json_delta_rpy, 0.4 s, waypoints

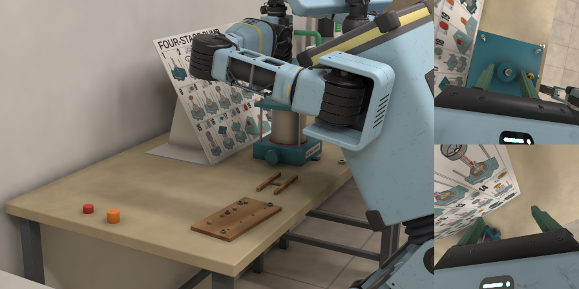R 554 -476 261, -1 0 -100, -35 -94 0, 101. L 369 -175 195, 0 -50 -86, -100 0 0, 52. Base. Camera -400 1586 638, 48 -83 -30, -87 -50 0

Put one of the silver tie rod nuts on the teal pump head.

{"right": {"position": {"x": -0.1, "y": 0.4, "z": 0.5}}, "left": {"position": {"x": 9.7, "y": 61.9, "z": 43.1}, "rotation": {"roll": 2.6, "pitch": 0.2, "yaw": 2.4}}, "base": {"forward": -0.1, "left": 0.0, "turn_left": 0.0}}
